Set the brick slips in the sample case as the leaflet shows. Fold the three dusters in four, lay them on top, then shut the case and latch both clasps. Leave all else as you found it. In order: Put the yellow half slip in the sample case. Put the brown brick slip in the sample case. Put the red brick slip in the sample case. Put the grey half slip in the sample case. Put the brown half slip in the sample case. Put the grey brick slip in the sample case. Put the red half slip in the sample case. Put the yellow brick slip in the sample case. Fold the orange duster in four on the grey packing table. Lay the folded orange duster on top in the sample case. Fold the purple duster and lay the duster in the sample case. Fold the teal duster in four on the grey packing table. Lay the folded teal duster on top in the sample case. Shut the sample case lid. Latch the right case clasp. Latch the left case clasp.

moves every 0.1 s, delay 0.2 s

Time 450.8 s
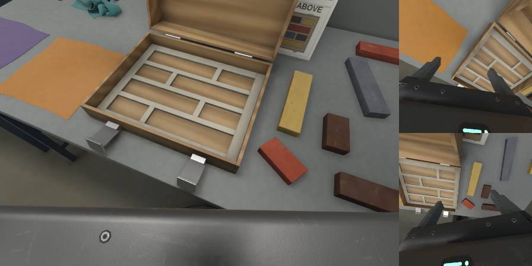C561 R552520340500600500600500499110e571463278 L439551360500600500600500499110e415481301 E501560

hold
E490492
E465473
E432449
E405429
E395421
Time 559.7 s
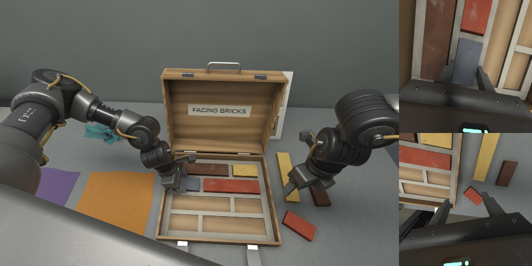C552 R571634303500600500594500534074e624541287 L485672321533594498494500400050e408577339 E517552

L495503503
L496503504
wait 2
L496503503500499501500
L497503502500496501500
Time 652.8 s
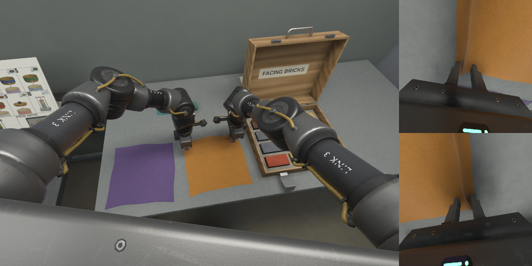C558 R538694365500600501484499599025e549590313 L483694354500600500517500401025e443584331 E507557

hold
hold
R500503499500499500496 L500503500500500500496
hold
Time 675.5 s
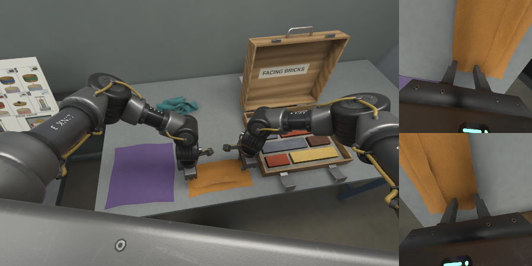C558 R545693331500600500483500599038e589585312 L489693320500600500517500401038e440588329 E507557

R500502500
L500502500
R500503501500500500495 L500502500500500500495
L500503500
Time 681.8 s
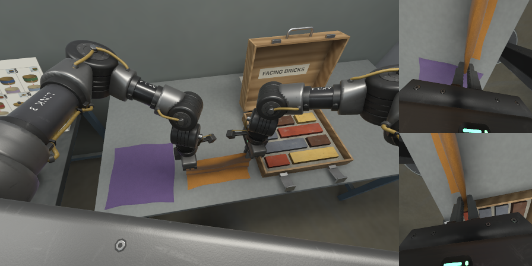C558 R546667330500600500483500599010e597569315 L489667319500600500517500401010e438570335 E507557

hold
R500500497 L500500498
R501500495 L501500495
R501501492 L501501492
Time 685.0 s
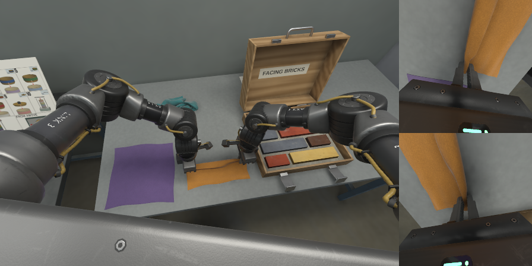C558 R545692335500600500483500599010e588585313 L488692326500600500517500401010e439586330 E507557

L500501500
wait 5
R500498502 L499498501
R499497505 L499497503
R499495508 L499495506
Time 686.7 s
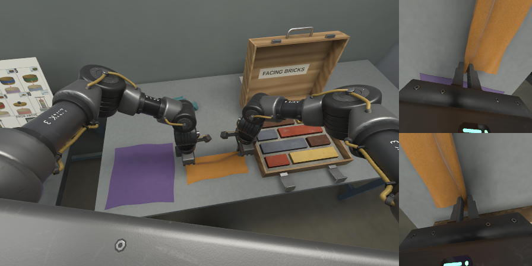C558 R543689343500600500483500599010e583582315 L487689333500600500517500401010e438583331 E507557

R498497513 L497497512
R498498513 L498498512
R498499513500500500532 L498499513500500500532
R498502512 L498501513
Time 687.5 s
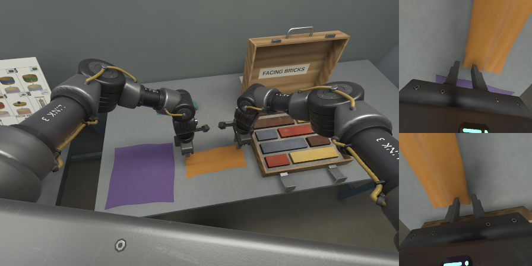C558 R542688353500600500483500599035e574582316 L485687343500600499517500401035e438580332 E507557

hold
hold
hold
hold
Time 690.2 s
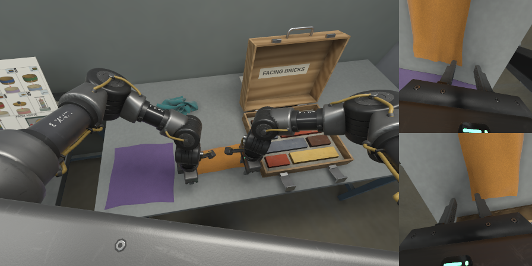C558 R546687324500600500483500599042e595582312 L490687314500600500517500401042e441585330 E507557

R497501514501500500507 L498500513501500500507
R497500516 L497500515
R498500515500501500507 L497500515500500500508
R498500516 L497501514500500500500
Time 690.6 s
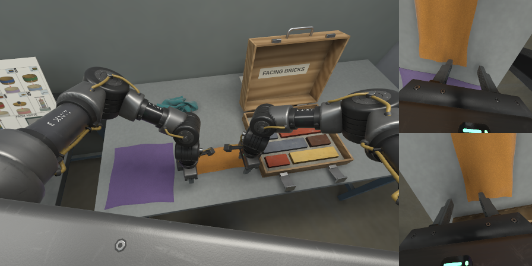C558 R545687328500600500483500599060e593582312 L489687318500600500517500401060e440584330 E507557

R498501516501500501505 L497501515501500500505
R498501516 L498502514
R498503515 L498503514
R498507511 L499507511
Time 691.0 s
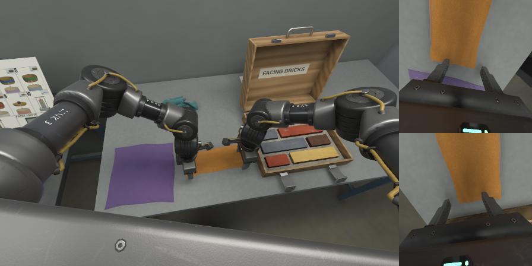C558 R544687335500600501483499599072e590582313 L488687324500600501517501401073e438583331 E507557

R499511507 L498511508
R500511503 L499511503
R500508501 L500509501e502504498
R500504500 Le502499500
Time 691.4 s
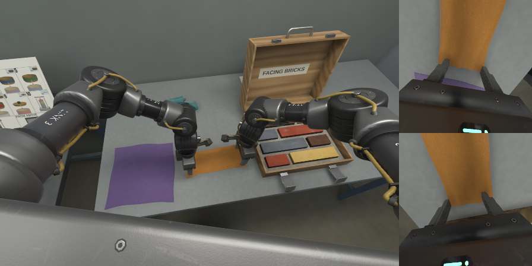C558 R544690340499600501483499599072e586584314 L487690329500600501517501401073e438584330 E507557

hold
hold
R500500500
hold
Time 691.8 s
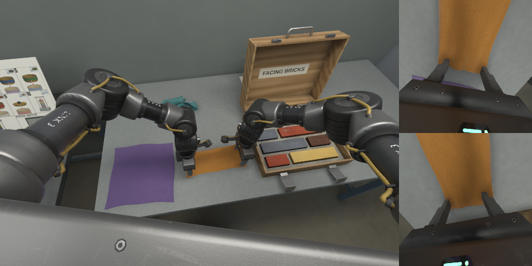C558 R544692340499600501483499599072e585585313 L487692329500600501516501401073e439585330 E507557

hold
R500501500 L500501500
R500502500
R500502500 L500502499
R500502500 L500503500
R500502500 L500503500
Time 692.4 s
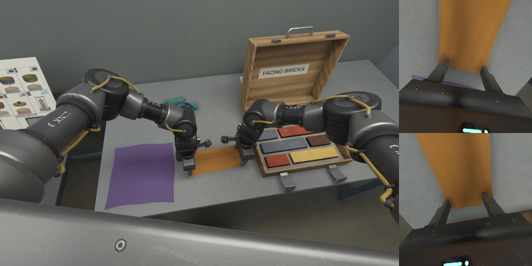C558 R544693340499600501483499599072e585585313 L487692329500600501517501401073e439585330 E507557

R500503499 L500502500
R500503499500500500505 L500503499500500500504
R500503499
hold
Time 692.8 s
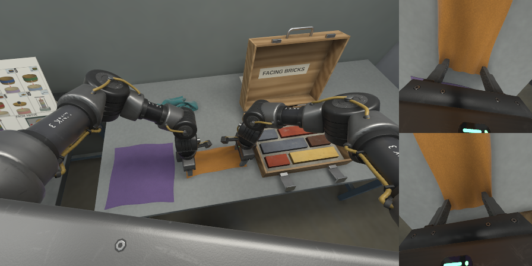C558 R544693340499600501483498599072e585586313 L487693329500600501517501401073e439586330 E507557

L500503500
R501503500500500500504 L500503500500500500505
hold
R501503500500500500504 L500502500500500500504
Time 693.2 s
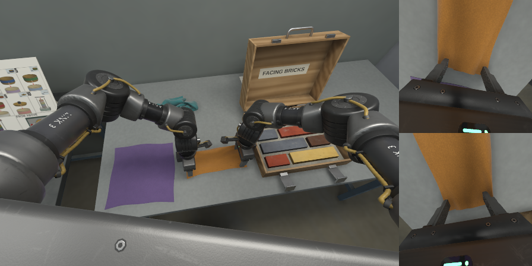C558 R544693340499600501483499599081e585586313 L487694329500600501517501401081e439586330 E507557

hold
R501503500500500500505 L499503500500500500504
hold
L499502500
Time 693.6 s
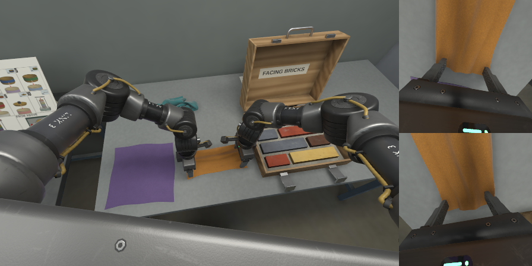C558 R544693340499600501483499599089e584586313 L487693329500600501517501401089e439586330 E507557

hold
R501502500500500500504 L500503500500500500505
hold
R500503500
L499502500
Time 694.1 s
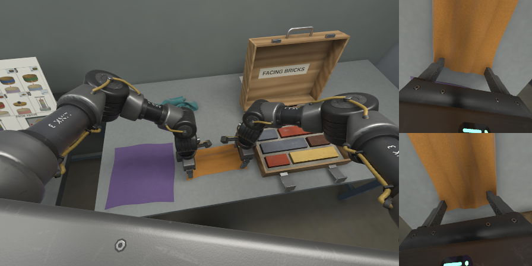C558 R544693340499600501483499599093e584586313 L487693329500600501516501401094e439586330 E507557

R501503500500500500504 L500502500500500500504
hold
R501503500501500500505 L500503500500500500504
hold
hold
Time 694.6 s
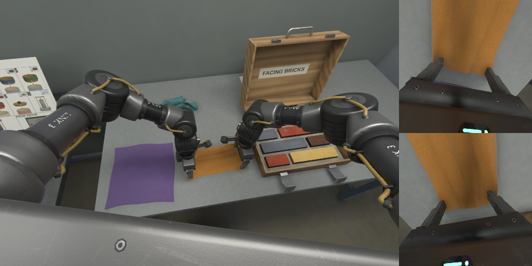C558 R544693340499600501483499599097e584586313 L487693329500600501516501401097e439586330 E507557

hold
R501503499500500500504 L499502500500500500505
hold
hold
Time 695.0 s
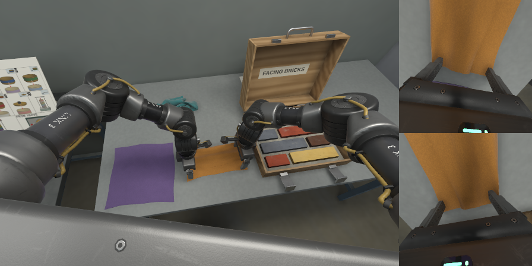C558 R544693341499600501483499599105e584586313 L487693329500600501516501401106e439586330 E507557

L500503500
R501503500500500500504 L500503500500500500504
hold
L499502500
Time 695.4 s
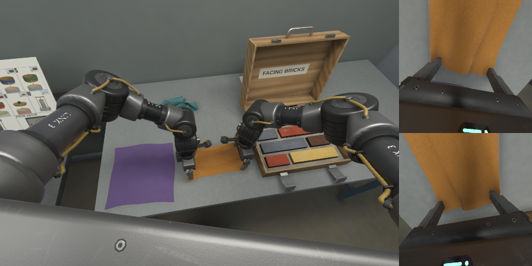C558 R544693340499600501483499599109e584586313 L487693329500600501516501401110e439586330 E507557

hold
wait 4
R501499500 L499499500500499501500
R501495500 L499495499
R501492500 L500492499
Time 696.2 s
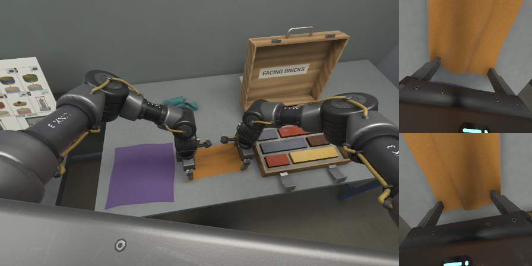C558 R544693340499600501483499599109e584586313 L487693329501600501516501401110e439586330 E507557

R500491498500500499485 L500491498499500500485
R500492495 L500493495
R500495492500500500470 L500496492500500500470
R502498491 L501498491
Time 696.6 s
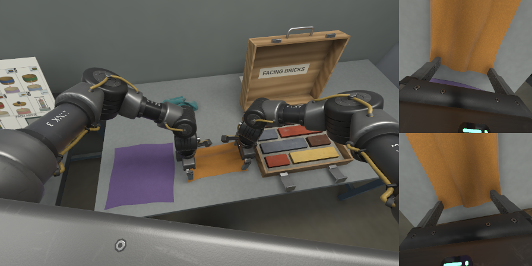C558 R544691340500600501483499599106e585584313 L487691328500600500517500401108e438584330 E507557

R502499491500501500478 L502499490500500500480
R502500490 L502499490
R501500490500500500481 L501499490500500500482
R501500490 L501499491
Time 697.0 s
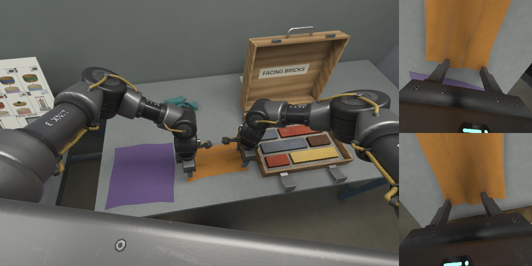C558 R544689337500600501484499599062e588584313 L488689325500600501517501401064e438584330 E507557

R501500491500500500493 L501500491500500500494
R502501491 L502502491
R502503493 L501504493
R501507495 L501506495
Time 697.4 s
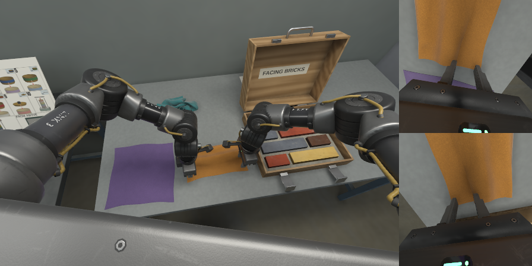C558 R545689333500600501484499599038e591584312 L488689321500600501517501401041e438585330 E507557

R500509497 L500508497
R499508499 L500508498
R499505499 L499506500
R500503499 L500503500
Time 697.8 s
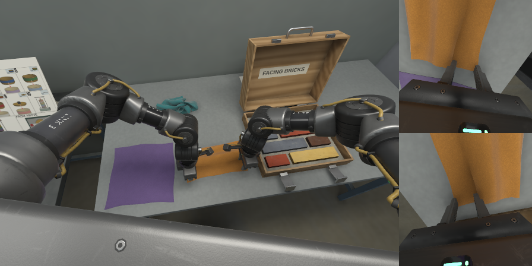C558 R545692330500600501484499599038e591586311 L488691319500600500517501401041e439587329 E507557

hold
hold
hold
hold
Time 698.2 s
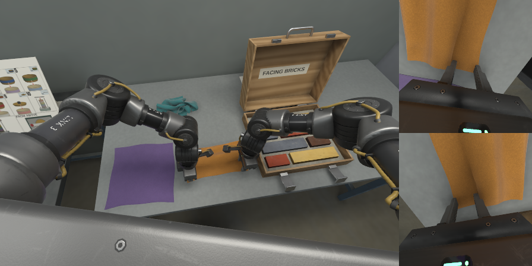C558 R545693330500600501484499599038e591587311 L489693319500600500517501401041e439589329 E507557

hold
R500501500 L500501500
R500502500 L500502500
R500503500 L500503500
R500503500 L500503500
L500503500
R500503500500500500496 L500503500500500500495
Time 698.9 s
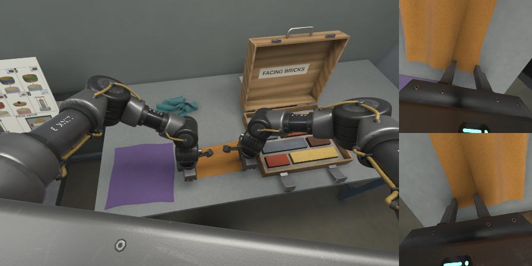C558 R545694330500600501484499599038e591587311 L489694319500600501517501401041e439589328 E507557

hold
hold
hold
L500502500
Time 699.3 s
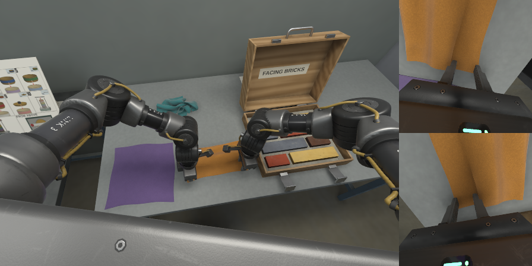C558 R545694331500600501484499599034e591587311 L489694319500600501517501401041e439589329 E507557

R500502500
hold
hold
R500503500500500500496 L500503500500500501496
hold
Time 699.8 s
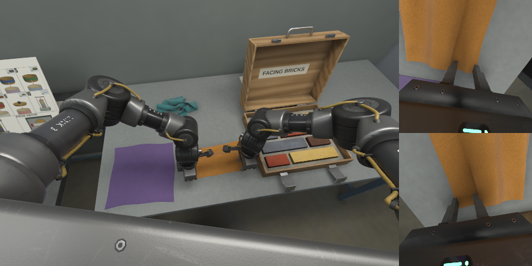C558 R545694330500600501484499599034e591587311 L489694319500600500517500401036e439589329 E507557

R500502500
L499502500
R500503501500500500496 L499502500500500500496
hold
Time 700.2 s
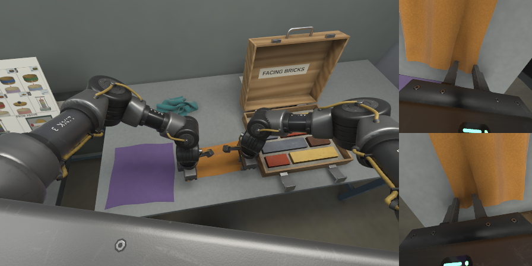C558 R545694331500600501484499599030e590587311 L489694319499600500517501401032e440589329 E507557

L500503500
hold
R500502500500500500496 L500502501500500500495
hold
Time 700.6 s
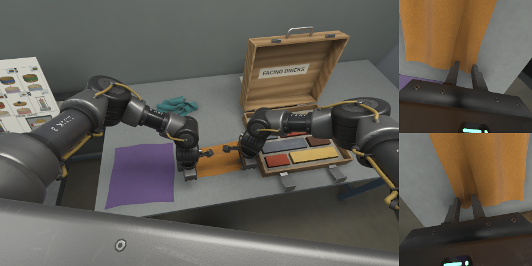C558 R545694331500600501484499599026e590587311 L489694319499600500517501401029e440589329 E507557

R500503500
L499503500
R500503500500500500496 L499503500500500500496
hold
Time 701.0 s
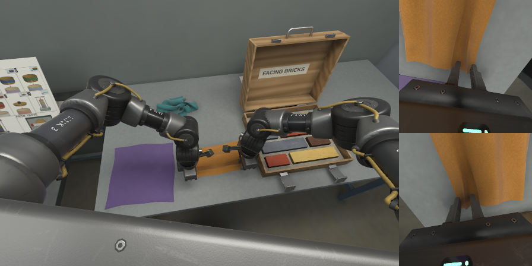C558 R545694330500600501484499599022e590587311 L489694319499600500517500401024e440589329 E507557

hold
hold
R500502500500500500496 L500502500500500500496
hold
R501503501
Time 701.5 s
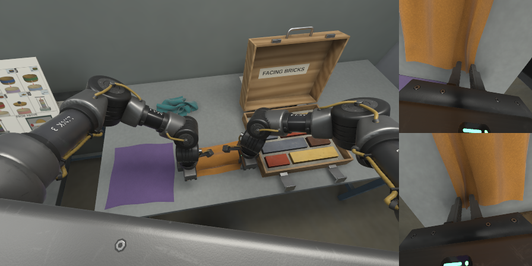C558 R545694331501600501484500599015e590587311 L489694319500600500517500401016e439589329 E507557

L499503501
R501503500500500500496 L500503501500499500496
hold
R500502500 L500502500
R500503500
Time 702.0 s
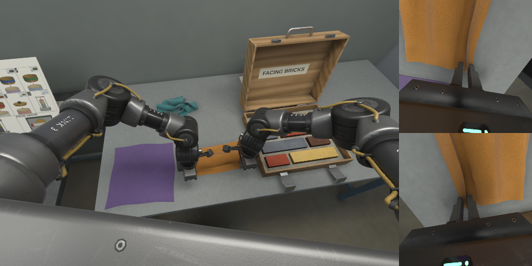C558 R545694331500600501484499599011e590587311 L489694319500600500517501401013e439589329 E507557

R500503500500500500497 L500503500500500500497
R500503500500500500506 L500503500500500500505
hold
hold
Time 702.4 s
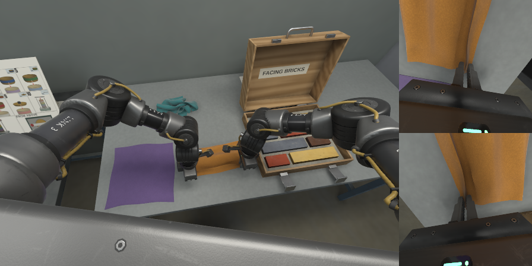C558 R545694331501600501483499599006e590587311 L489694319500600501517501402009e439589329 E507557

R500502500500500501497 L499502500500500500505
hold
R501503500 L499503501500500500490
hold
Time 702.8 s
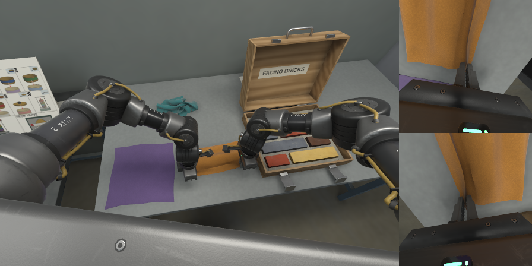C558 R545694331500600501483499599007e590587311 L489694319500600501517501402004e439589329 E507557

hold
hold
hold
hold
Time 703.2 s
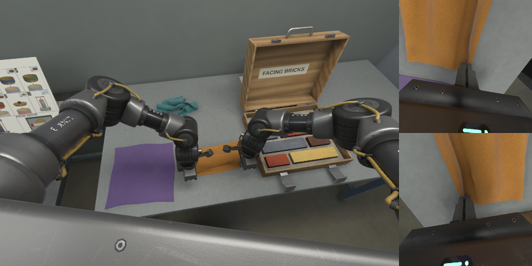C558 R545694331500600501483499599002e591587311 L489694319500600501517501401002e439589329 E507557

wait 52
R500499501 L499498502
R500494502 L499493505500501501500
R499487503499501499500 L499487508
R499480503499502499500 L499480509499502500500
R498474502500503500500 L498474510499503500500
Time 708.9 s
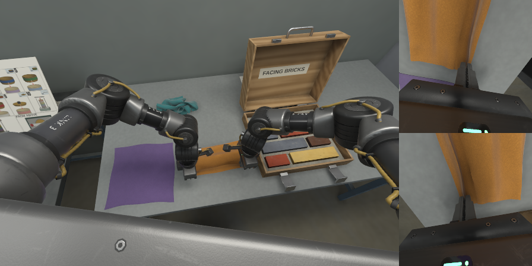C558 R545692331500600501484499599002e591587311 L488692320499600501516501401002e439588329 E507557

R499470502500503500500 L497470512499504500500
R499468501499504500500 L498468512500504500500
R499468500499505500500 L498468512500505500500e496471509
R498468498500506500500 L497468511500506500500e496471508
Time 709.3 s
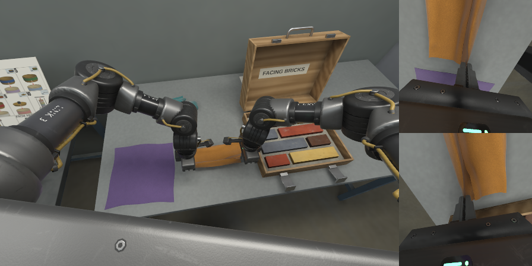C558 R545681332500600500488500599002e593581313 L487681325500600500512500401002e437581332 E507557

R496467495500507500500 L496467510499508500500
R495467491500509499500e501477506 L495467509499509500500
R493468487499510499500e497471508 L495468508500510500500
R492469485499511500500e496468508 L494469508500511501500
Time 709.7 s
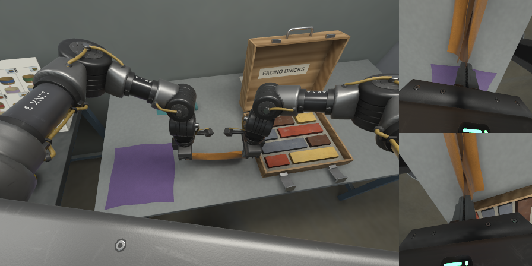C558 R543668331500600500497500600002e595573314 L486667329500600500503500400002e434570335 E507557

R492471483500511500500e495468507 L494470507500511501500
R491471482500512500500e496474505 L494471506500512500500
R491472481499512500500e492474505 L495472505500512500500
R489474480499513500500e491471505 L495474503500512500500
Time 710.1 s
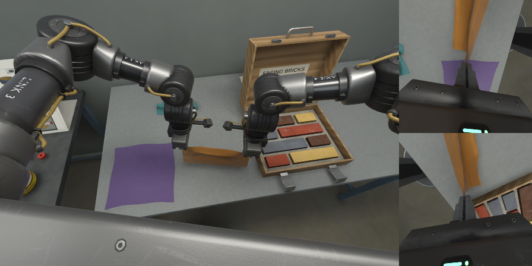C558 R541655324501600501512499599002e595561317 L484655332499600500487500401002e431559337 E507557

R489475480500513500500e489473505 L495475503499513500500
R487476479500513500500e485472504 L495476502500513500500
R487478479499512500500e484473504 L495479502500512500500
R488483480499511500500 L496483501500511500500
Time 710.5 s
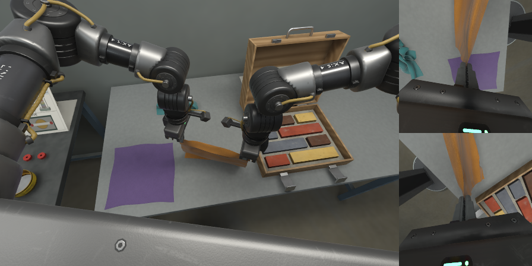C558 R536644316501600500531499595002e591550319 L482644334500600500469499405002e428549337 E507557

R488486482499510500500 L497485501499510500500
R489489485500508500500 L498489500500509500500
R491491488500507500500 L498491501500507500500
R494494491500505500500 L498494500500505500500
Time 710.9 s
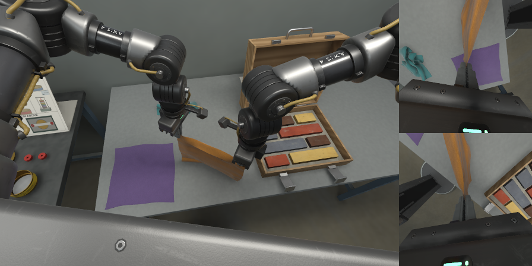C558 R531638309500600500545500589002e585543321 L480637334500600499455499410002e426544337 E507557

R495496493499504500500 L499495500500504500500
hold
R499499498
hold
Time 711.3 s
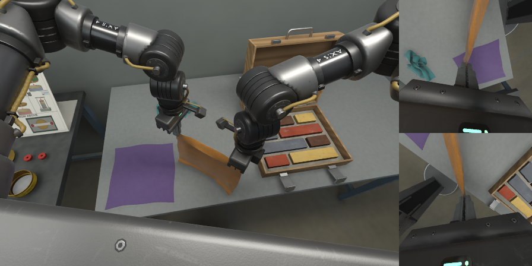C558 R529635305501600499551500586002e581541321 L480635334500600500449500414002e425541336 E507557

hold
hold
R500500500
hold
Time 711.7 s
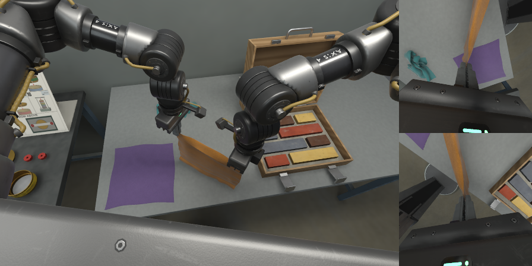C558 R529635305501600499551500586002e581541321 L480635334500600500449500414002e425541336 E507557

hold
hold
hold
hold
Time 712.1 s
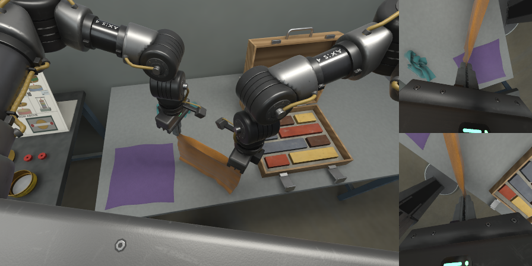C558 R529635305501600499551500586002e581541321 L480635334500600500449500414002e425541336 E507557

hold
hold
hold
hold
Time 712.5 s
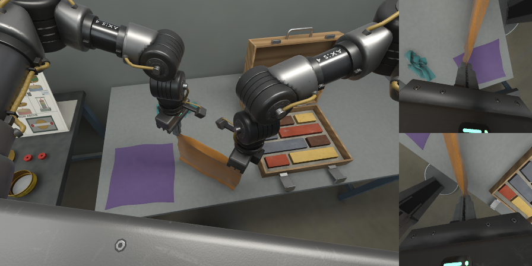C558 R529635305501600499551500586002e581541321 L480635334500600500449500414002e425541336 E507557

hold
hold
hold
hold
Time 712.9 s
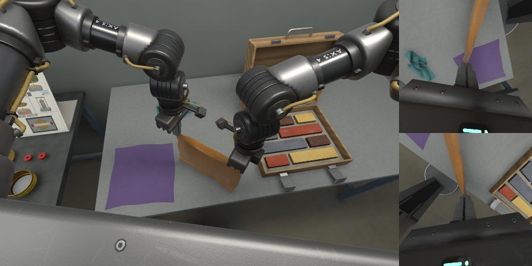C558 R529635305501600499551500586002e581541321 L480635334500600500449500414002e425541336 E507557

R502501502501500500500 L501502502
R504503505 L503504504
R506506508 L505506507
R507508511 L506508510
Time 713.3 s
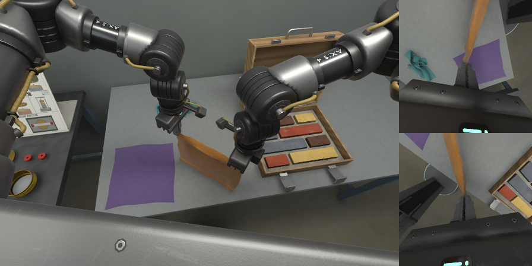C558 R529635305501600500551500586002e581541321 L480635335500600500449500414002e425541336 E507557

R509510514 L508511513
R510513515501500501500 L509513514
R510515516 L509515515
R510516515 L509516515
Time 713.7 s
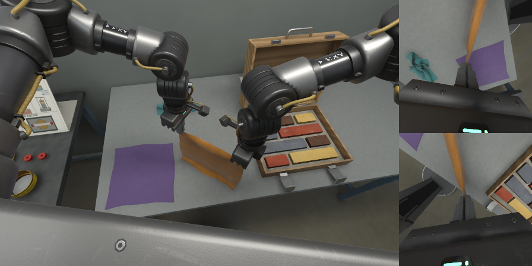C558 R532639310500600500551500586002e585543321 L483639339500600499449499414002e428544337 E507557

R510516515 L509516515
R509516515 L509516515
R508516515 L509517514
R509517514 L508517514
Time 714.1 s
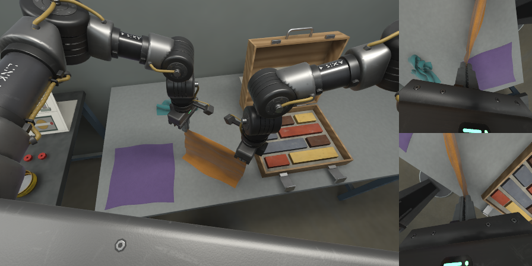C558 R536646317500600501551500586002e590548319 L486646346500600499449499414002e432548337 E507557

R509517514 L508517514
R508517514e502508499 L508517514
R508516514 L509517514
R508516515 L509517515
